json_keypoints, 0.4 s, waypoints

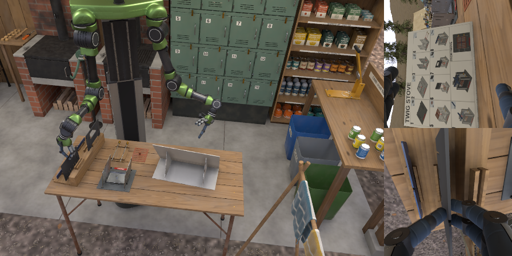R 412 -457 144, 22 5 -97, 46 87 15, 1, tips 0 -10 145, 12 9 147, -12 8 147. L 413 420 159, 53 -81 -24, -14 20 -97, 126, tips 0 75 145, 12 -74 147, -12 -74 147. Base. Camera 1963 -233 1565, -72 28 -64, 33 94 4
{"right": {"points": [385.5, -463.2, 261.2, 407.6, -466.4, 142.9, 417.2, -448.3, 146.0], "thumb": [0.0, -9.7, 145.0], "index": [11.5, 8.5, 146.5], "middle": [-11.5, 7.8, 147.0]}, "left": {"points": [349.5, 517.6, 188.2, 402.8, 434.6, 88.1, 422.6, 405.1, 229.8], "thumb": [0.0, 75.2, 145.4], "index": [11.5, -74.1, 146.5], "middle": [-11.5, -74.1, 146.5]}, "base": [0.0, 0.0, 0.000]}

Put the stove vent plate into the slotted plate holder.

{"right": {"points": [385.4, -463.1, 260.7, 400.5, -479.5, 140.0, 424.0, -434.9, 147.7], "thumb": [0.0, -26.4, 144.9], "index": [11.5, 25.0, 146.4], "middle": [-11.5, 25.3, 146.9]}, "left": {"points": [349.6, 517.3, 188.4, 402.9, 434.4, 88.3, 422.8, 404.9, 230.0]}, "base": [-0.1, 0.0, 0.000]}
